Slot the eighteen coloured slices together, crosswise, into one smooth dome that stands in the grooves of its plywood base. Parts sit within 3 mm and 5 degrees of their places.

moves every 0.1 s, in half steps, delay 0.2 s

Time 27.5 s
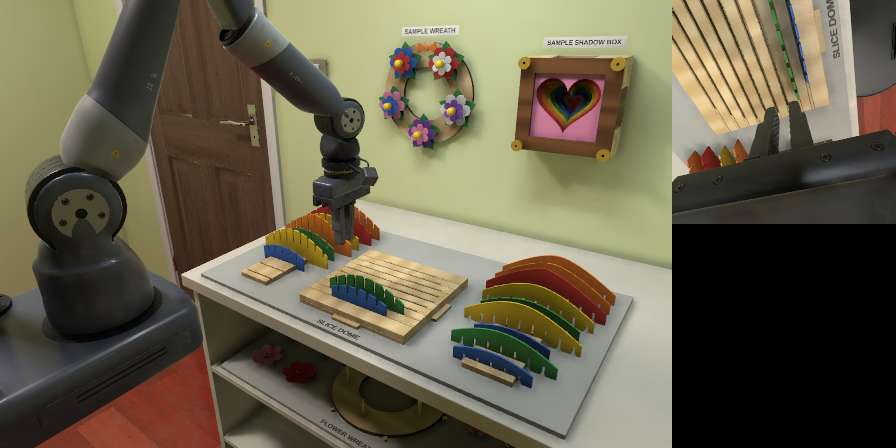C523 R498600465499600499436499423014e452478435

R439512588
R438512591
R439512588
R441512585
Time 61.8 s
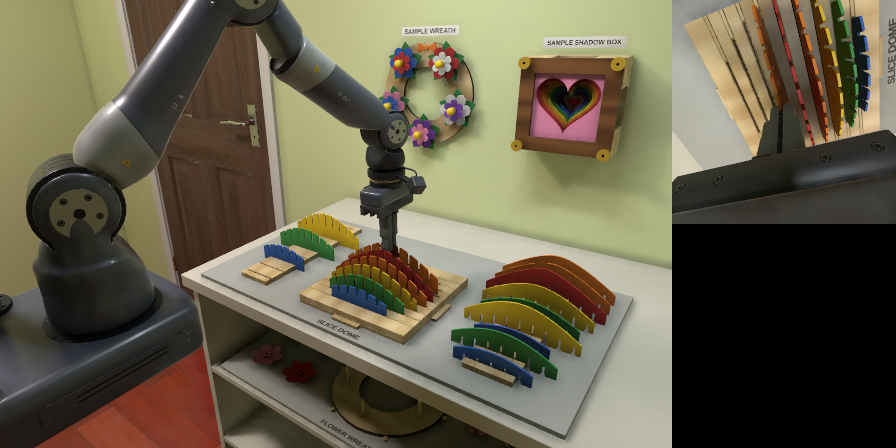C523 R521607467502600497436499423002e466490439

R501508497502500503500
R502510496502500503500
R502508496502500503500
hold
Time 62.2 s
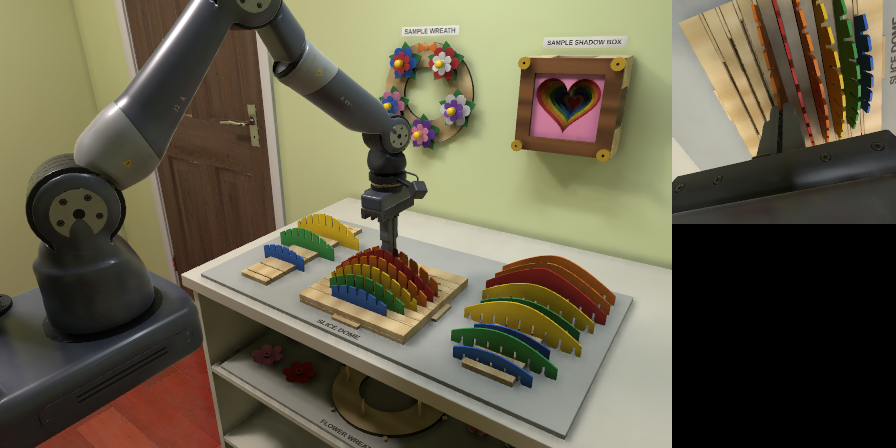C523 R522609467500600499436499423002e469492439

hold
R499500498502500499512
hold
hold
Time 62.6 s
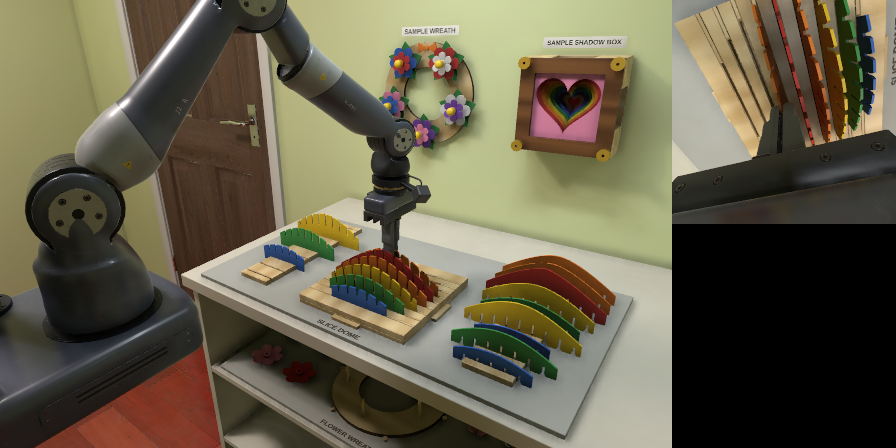C523 R522610467499600499436499423003e469492439

hold
R500494500
R499478498
R497456499
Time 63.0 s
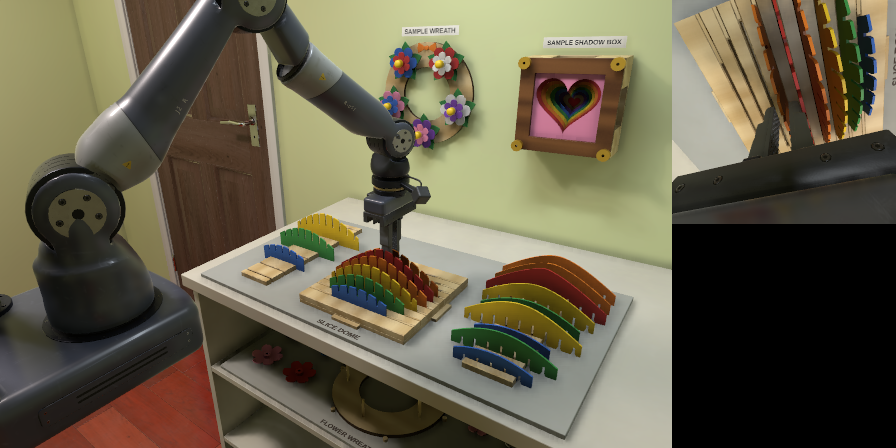C523 R522610467499600500436499423014e469492439

R496430500
R492416510
R477444540
R461484570
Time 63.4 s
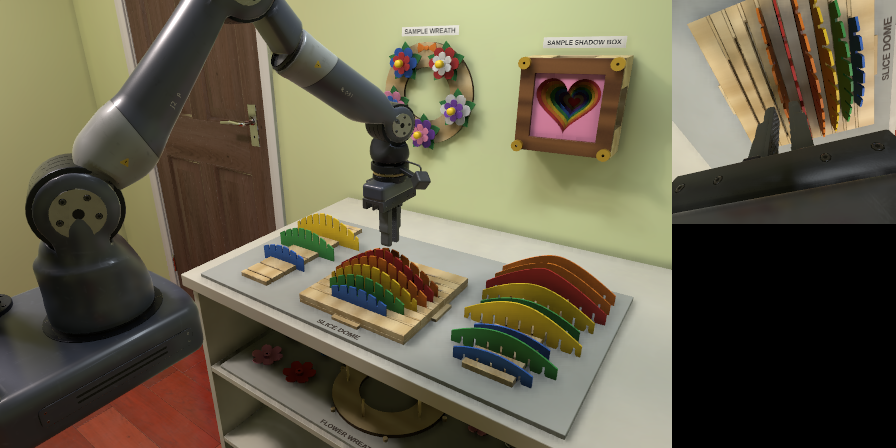C523 R522601467499600500436499423014e465488437

R452510587
R451518588
R451520588500500500500
R451518588
